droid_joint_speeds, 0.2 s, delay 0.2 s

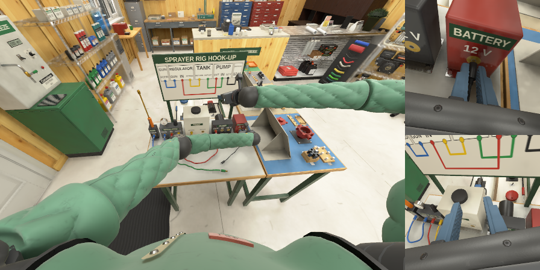R joints 93 53 -105 124 21 -46 -101, 792 -134 422, 80 37 -47, 42 -91 0, 34. L joints 57 -12 -96 54 0 -69 -81, 868 -332 56, 84 6 -53, 8 -100 0, 13. Torso joints 928. Base. Head -1 48. Camera 145 -9 835, 66 -1 -75, -2 -100 0

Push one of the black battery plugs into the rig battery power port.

[0.00, 0.00, 0.00, -0.01, 0.00, 0.01, 0.00, 0.69, 0.01, -0.02, 0.01, -0.07, 0.01, 0.05, -0.01, 1.00, 0.000, 0.000, 0.000, 0.00, 0.00, 0.00]
